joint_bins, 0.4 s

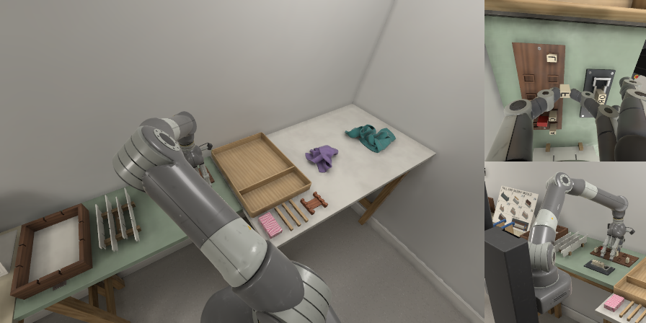R joints -35 57 -46 83 23 73 134, 675 73 949, -6 0 -100, -99 -10 6, 14, tips 0 -20 175, 30 105 172, 0 17 178, -30 105 172. Torso joints 832. Camera 15 125 1702, 64 -27 -72, -39 -92 0

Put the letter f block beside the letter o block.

104 102 123 187 140 96 125 1 128 128 128 128 126 129 128 128 128 128 122 130 128
